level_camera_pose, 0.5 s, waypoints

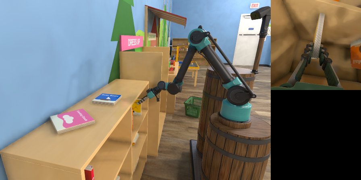R 35 534 1333, -74 64 20, -27 0 -96, 17. Camera 1276, 0 30 95, 100 0 0
R509633583426564520473500404017

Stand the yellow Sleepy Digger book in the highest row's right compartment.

R509634583426565520473500404000
